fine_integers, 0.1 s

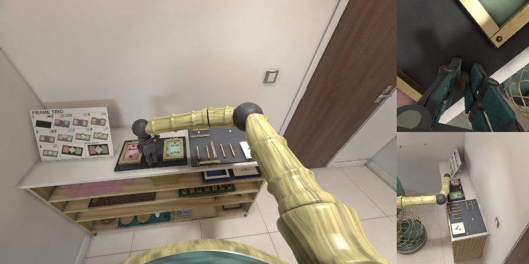R 726 171 41, -1 0 -100, -88 -47 1, 17. Base. Head -9 40. Camera 134 -13 723, 75 -11 -65, -15 -99 0
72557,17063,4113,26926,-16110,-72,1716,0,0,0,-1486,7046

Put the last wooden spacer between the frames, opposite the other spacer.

72578,17047,3591,26920,-16114,-44,0,1,0,3,-1473,7044
